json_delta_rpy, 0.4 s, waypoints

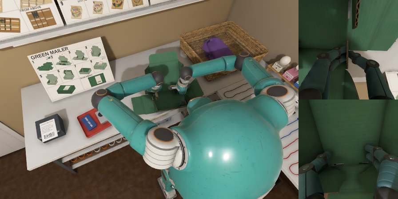R 396 -80 18, 1 1 -100, 98 -17 1, 87, tips 0 -52 145, 12 49 146, -12 54 146. L 470 76 52, 31 -5 -95, 16 99 0, 0, tips 0 6 145, 12 -8 147, -12 -7 145. Base. Camera -119 346 936, 52 -22 -83, -37 -93 2

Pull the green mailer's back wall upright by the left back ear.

{"right": {"position": {"x": -1.5, "y": 0.0, "z": -3.0}, "rotation": {"roll": 0.0, "pitch": 0.5, "yaw": 0.1}, "grip": 0.67, "thumb": {"thumb_x": 0.0, "thumb_y": 3.0, "thumb_z": 0.0}, "index": {"index_x": 0.0, "index_y": -1.0, "index_z": 0.0}, "middle": {"middle_x": 0.0, "middle_y": -2.0, "middle_z": 0.8}}, "left": {"position": {"x": -2.9, "y": 0.4, "z": -5.0}, "rotation": {"roll": 0.2, "pitch": 0.8, "yaw": -0.1}, "thumb": {"thumb_x": 0.0, "thumb_y": -23.6, "thumb_z": -14.5}, "index": {"index_x": 0.0, "index_y": 19.2, "index_z": -10.2}, "middle": {"middle_x": 0.0, "middle_y": 17.9, "middle_z": -7.9}}, "base": {"forward": 0.1, "left": -0.4, "turn_left": -0.1}}
